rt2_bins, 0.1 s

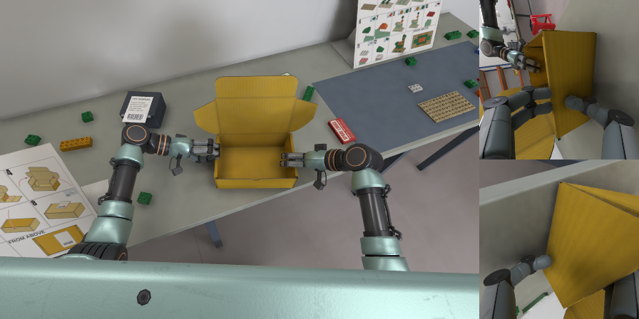R 498 -142 26, 37 62 -69, -30 79 54, 23, tips 0 -18 130, 12 26 129, -12 18 131. L 486 82 62, 8 -90 -44, 11 44 -89, 16, tips 0 17 129, 12 -17 130, -12 -16 130. Base. Head 2 60. Camera 115 2 683, 50 2 -87, 3 -100 0

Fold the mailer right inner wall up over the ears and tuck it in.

0 129 127 127 119 122 123 244 128 128 128 128 127 128 128 127 128 128 128 128 128 128 128 252 128 128 128 128 128 128 128 128 128 128 128 128 128 128
